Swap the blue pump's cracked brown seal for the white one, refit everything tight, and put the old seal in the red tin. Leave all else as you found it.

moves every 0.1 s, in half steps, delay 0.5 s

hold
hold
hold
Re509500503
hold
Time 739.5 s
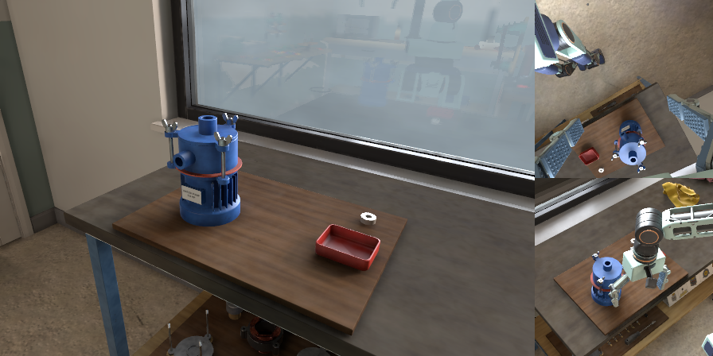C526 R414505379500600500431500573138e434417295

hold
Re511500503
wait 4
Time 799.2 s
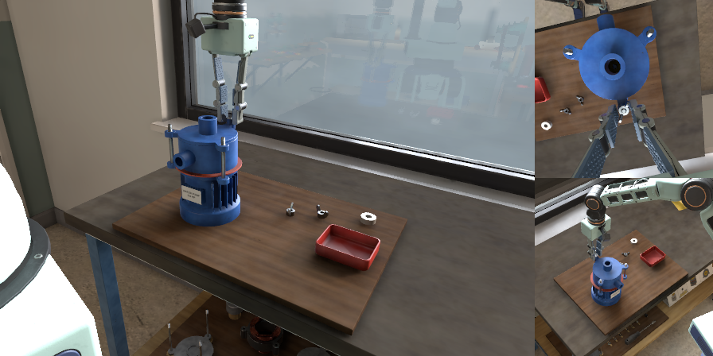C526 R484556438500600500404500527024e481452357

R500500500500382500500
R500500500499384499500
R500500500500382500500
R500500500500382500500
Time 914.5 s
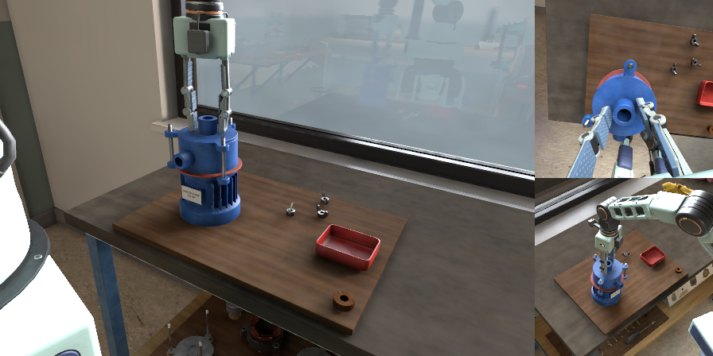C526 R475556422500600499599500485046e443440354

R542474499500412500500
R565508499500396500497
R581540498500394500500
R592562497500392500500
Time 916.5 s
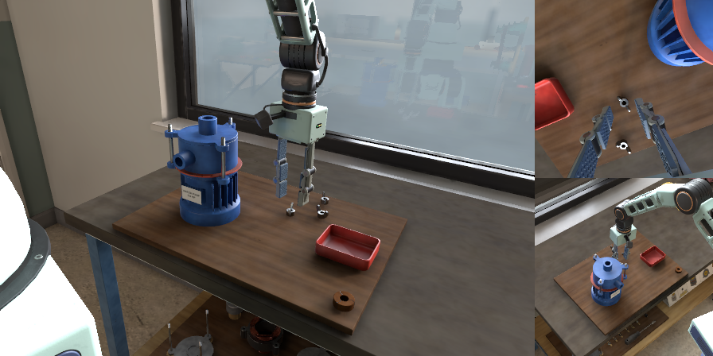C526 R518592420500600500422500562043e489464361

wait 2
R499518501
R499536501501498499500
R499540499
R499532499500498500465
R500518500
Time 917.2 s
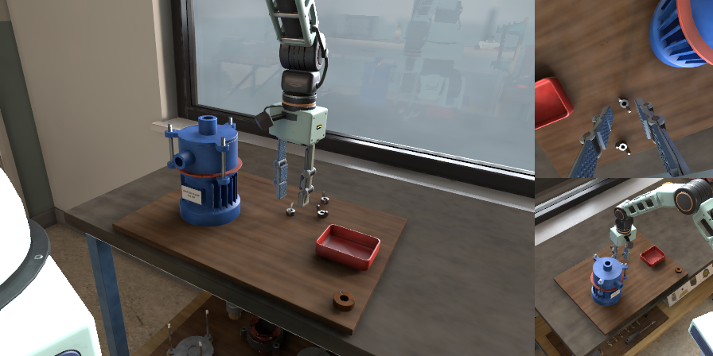C526 R518592420500600500422500562043e489464361

hold
hold
hold
R500476500
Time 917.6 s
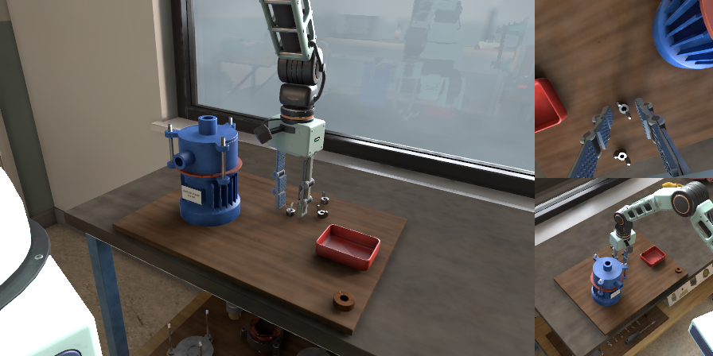C526 R517600420500600500421500561041e490469363

R500448500500494500500
R500428500500468500500
R500416500500436500500
R500406500500410500500
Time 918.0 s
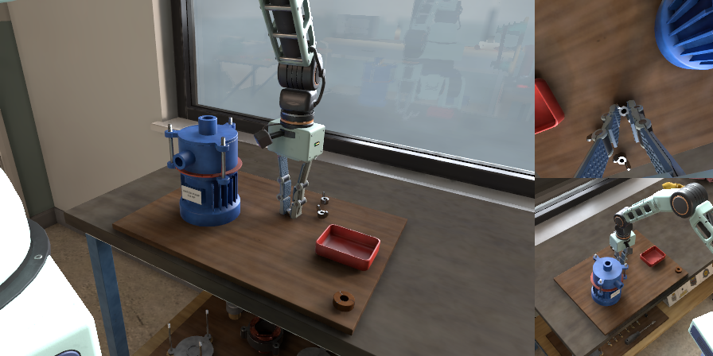C526 R517601420500600500421500561016e490469363

R500398500500392500500
R497400500497388500500
R493404501497388500500
R480416500499386499500
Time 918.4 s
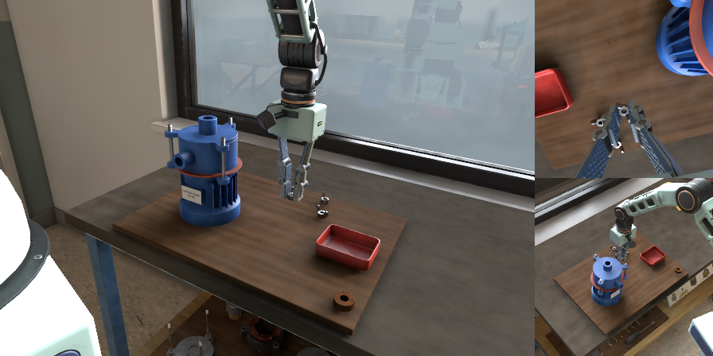C526 R517586420500600500408500540016e490460358

R467428499500386500500
R451438502500384500500
R439452502499388499500
R426462501499386499500
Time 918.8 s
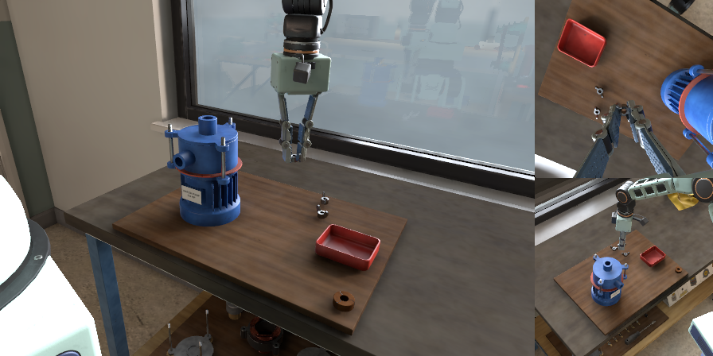C526 R516564421500600500409500458016e493450348

R419470502500386500500
R411478502499386501500
R404484504499388501500
R400486503500388500500
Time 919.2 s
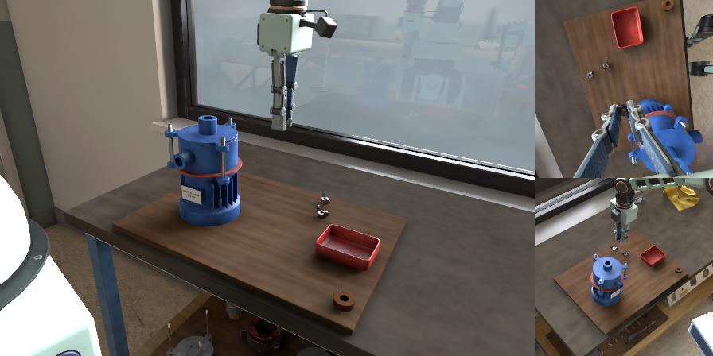C526 R507550421501600500472501404016e493444341

R395488501500386500500e499506510
R397490503500388500500e500512517
R402492503500392500500e499516521
R417496502500404500500e497516523
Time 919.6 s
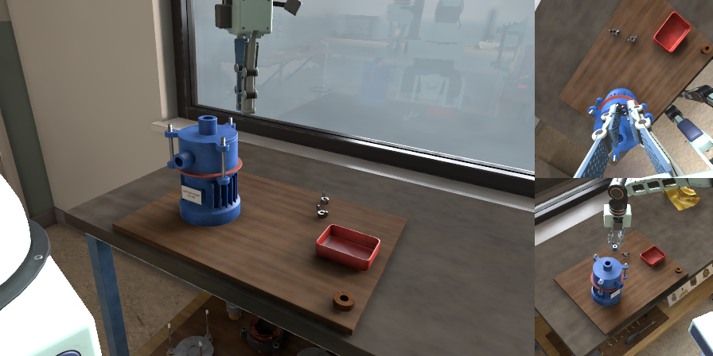C526 R487545422500600500555500417016e491442340

R436502499499420501500
R465512502499444501500
R486518500500462500500
R497514500500482500500
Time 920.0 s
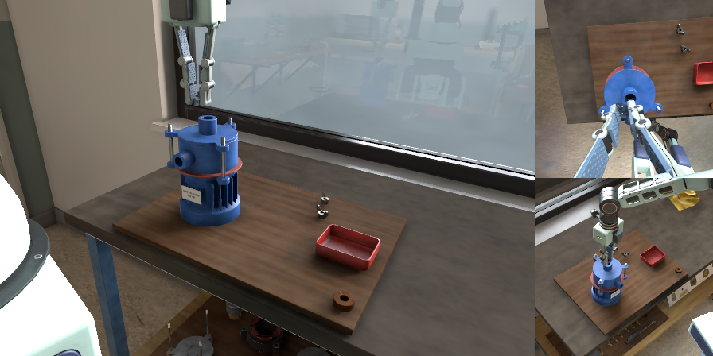C526 R465542422501600501599500486016e490444343

hold
R501500501501500501500
hold
R501500499500500500500
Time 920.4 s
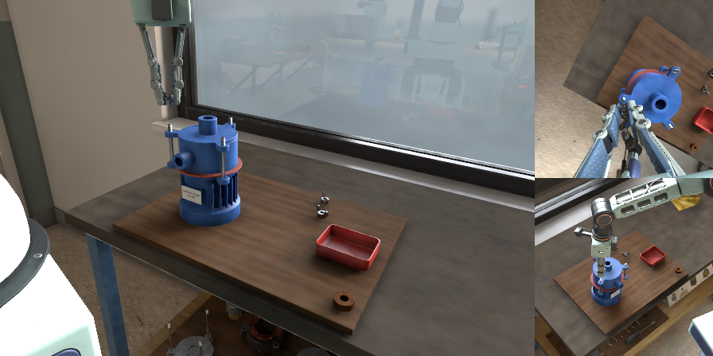C526 R456545423501600500595499532016e491447347

R500504500
R500520500
R501536501
R501540501
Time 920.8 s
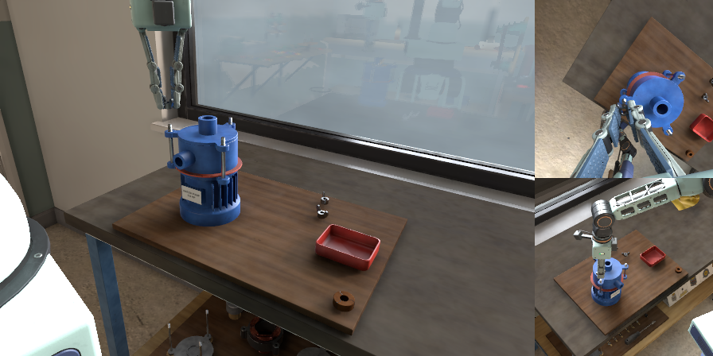C526 R456545423500600501594500535016e491448346

R500534500
R500528500
R500522500
R500512500
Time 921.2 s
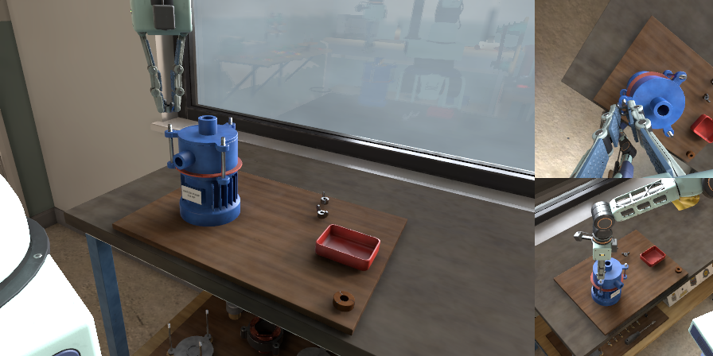C526 R456549423500600500594500535016e492449348

hold
hold
R501504501500550500500
R501504501500600500500
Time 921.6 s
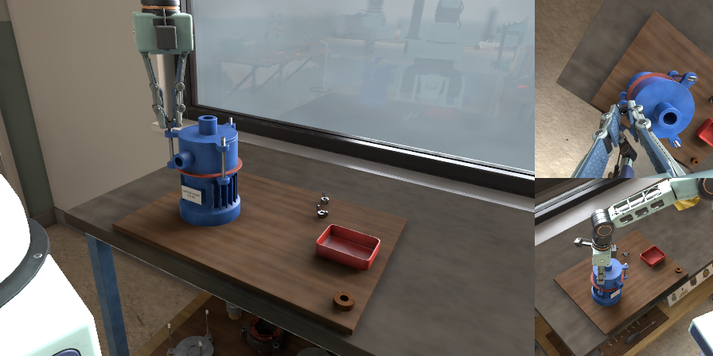C526 R456556423500600500594500535016e492452350

R501504501500618500500
R501504501500620500500
R501504501500620500500
R501502501500620500500
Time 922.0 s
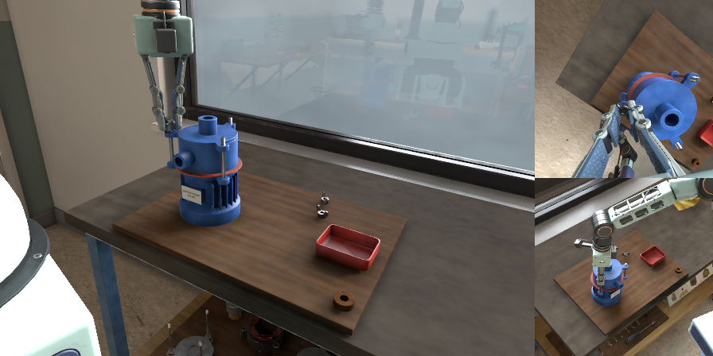C526 R456556423500600500598500521016e491451350

R501502501500620500500
R500502500499618501510
R500502500501618501507
R501500501500620500500
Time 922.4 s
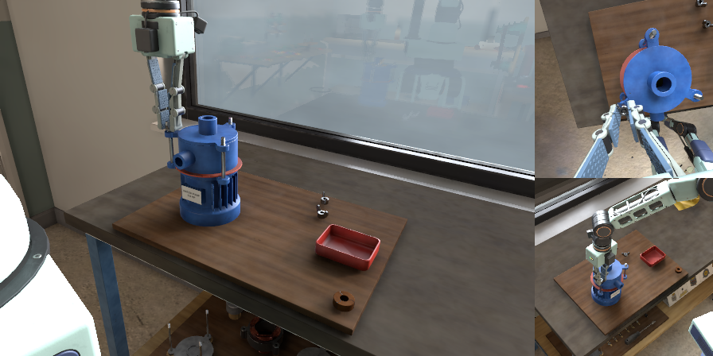C526 R456556423500600500578500437016e483445350

R500498500500620500500
R500498500500618500500
R500498500500618500500
R500498500500618500500
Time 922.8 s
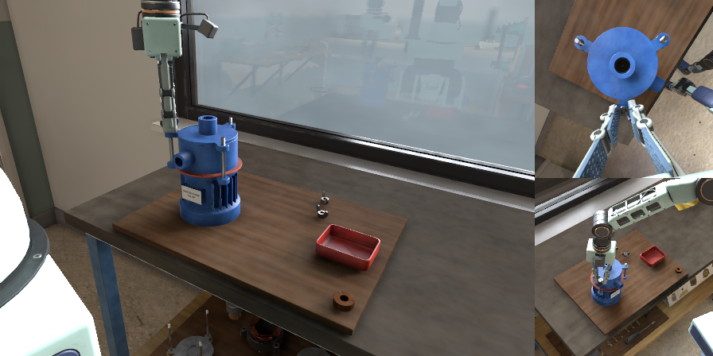C526 R456556423500600500499500400023e475441349

R500498500500620500500
R499500501500618500500
R499500501500616500500
R499500501500620500500
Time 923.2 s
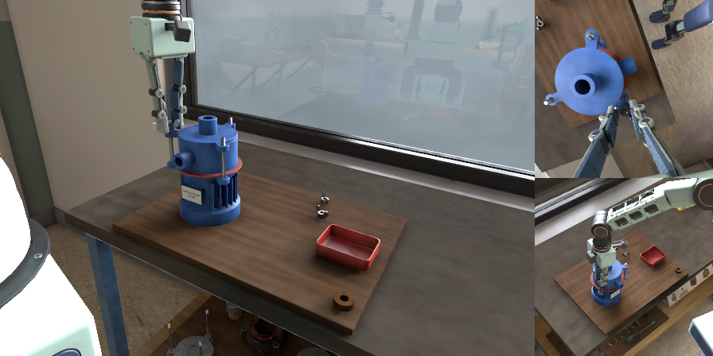C526 R456556422500600500421500438023e467438350

R500500500500618500500
R500500500500618500500
R500500500500620500500
R500500500500620500500
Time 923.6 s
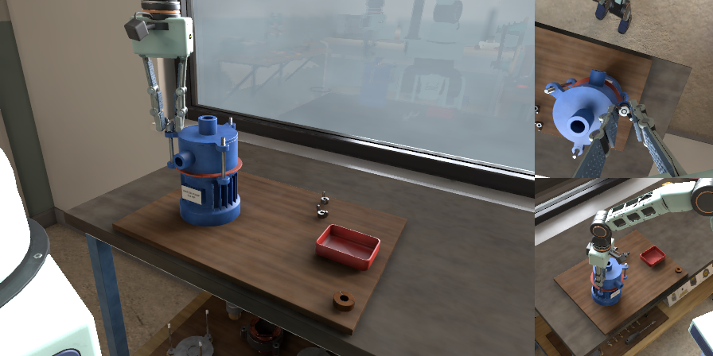C526 R456556422500600499403500523023e459437350

R500498500500618500500
R500498500500620500500
R500500500500620500500
R499500501500618500500
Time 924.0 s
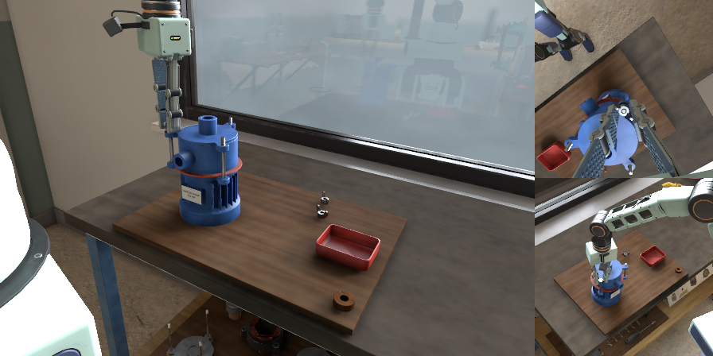C526 R456556422500600500458500591023e452436350

R499500501500618500500
R500500503500602500500
R501500501500520500500
R501500501501430499524
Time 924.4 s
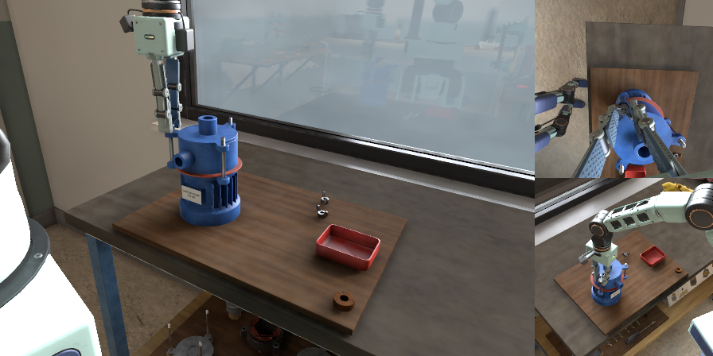C526 R456556422500600500544500590023e445437350

R501500499501388499500
R499500499499382499500
R500500500499382499500
R500500500500380500500
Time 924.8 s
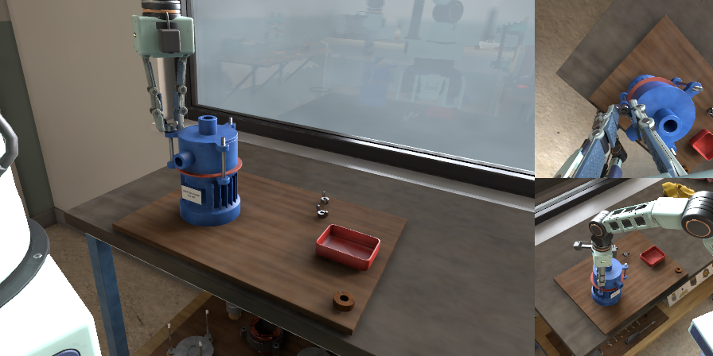C526 R456556423500600500586500550023e440437351

R501500499500382500500
R501500499500380500500
R500500500500382500500
R500500500500380500500
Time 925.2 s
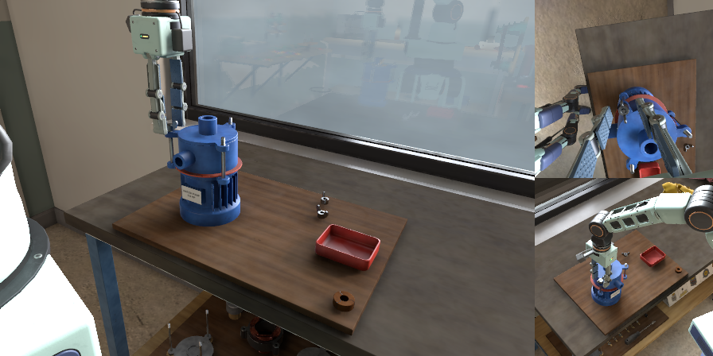C526 R456556423500600500517500598047e447436350

R500500500500380500500
R500500500500380500500
R500500500500382500500e540506500
R500500500500380500500
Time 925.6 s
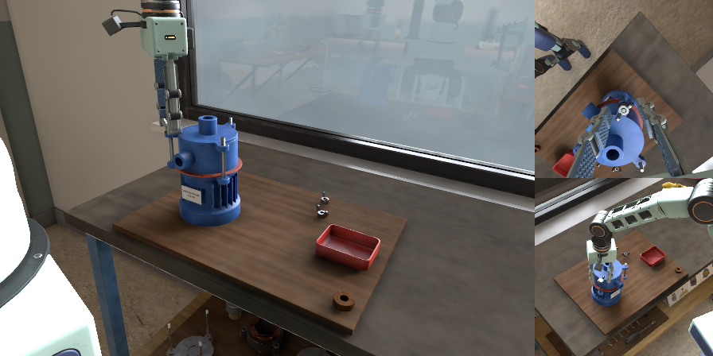C526 R456556423500600500434500576047e454436350

R500500500500384500500
R500500500500384500500
R500500500501382499500
R500500500501382499500
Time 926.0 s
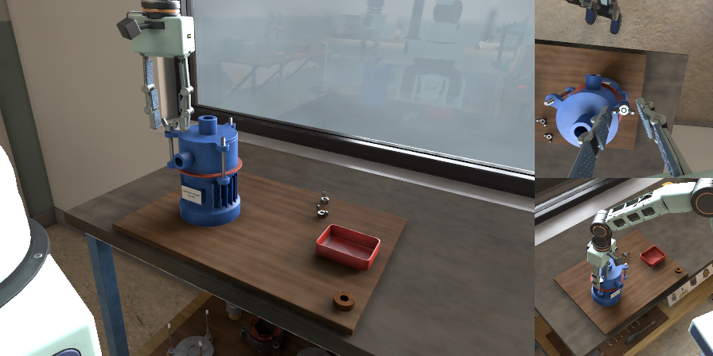C526 R456556423500600500400500495047e462437349

R499500499499382499500
R500502500499380499500
R501502501500384500500
R500500500500384500500
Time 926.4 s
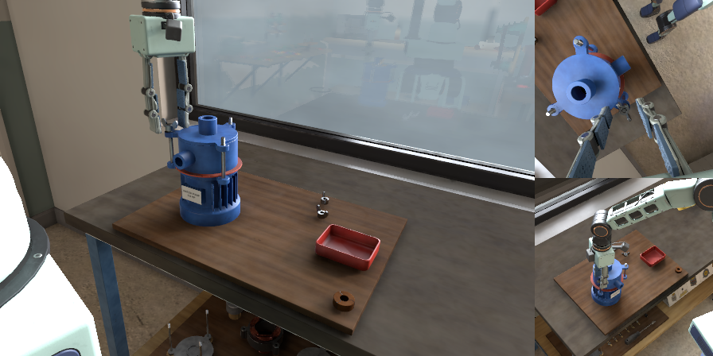C526 R456556423500600500451500413047e470439349

R500500500500382500500
R500500500500382500500
R500500500500382500500
R499500499500382500500
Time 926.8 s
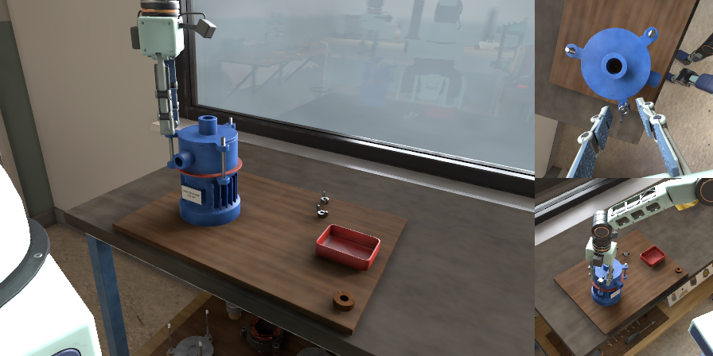C526 R456556423500600500527500404047e477442349

R500500500500382500500e540530502
R500500500500390500476
R500500500500430500500
hold
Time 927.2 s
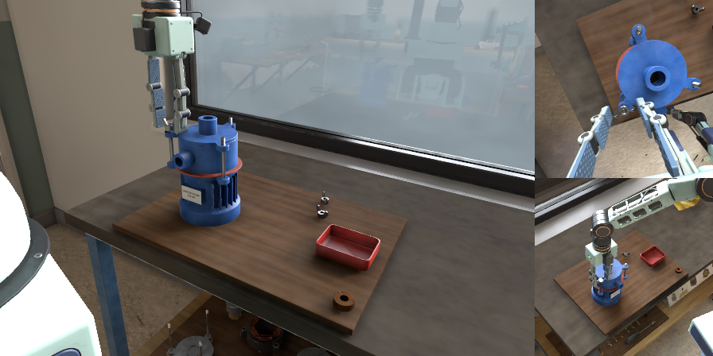C526 R456556423500600500592500461047e485446350

hold
hold
R500500500500550500500
R500500500500600500500
